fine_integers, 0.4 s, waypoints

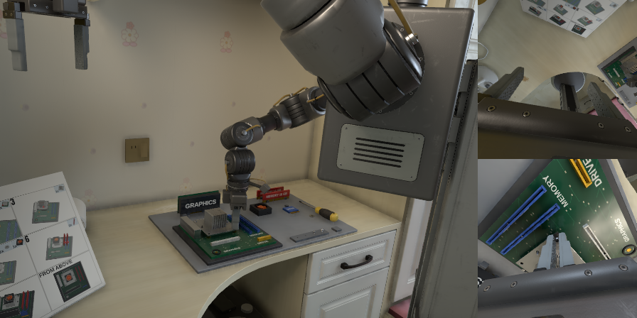R 457 -260 813, 1 0 -100, -51 86 -1, 8. L 556 310 1306, 0 0 -100, 0 -100 0, 110. Base. Camera 9 787 1351, 38 -88 -27, -91 -41 7
45677,-26030,81325,-8218,30276,-76,765,55621,30959,130614,31413,0,-22,11000,0,0,0

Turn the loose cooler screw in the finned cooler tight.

45726,-25984,81370,6967,30628,-96,489,55575,30972,130635,31413,4,-14,11000,2,-2,8
